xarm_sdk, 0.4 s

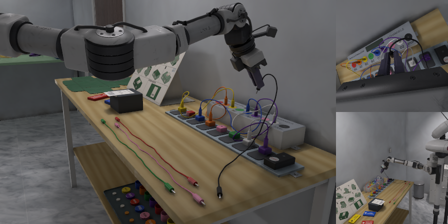R 984 24 191, 52 18 -83, 7 -98 -17, 11. Base. Camera 536 -773 368, 20 93 -30, 98 -21 0
arm.set_servo_cartesian([984.1, 23.5, 191.0, -168.7, -31.8, -2.1])
arm.set_gripper_position(81)
base.move(0.0, 0.0, 0.0)

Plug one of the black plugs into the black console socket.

arm.set_servo_cartesian([1043.1, -17.1, 145.9, -178.8, -44.0, 14.4])
arm.set_gripper_position(0)
base.move(0.2, 0.0, 0.0)
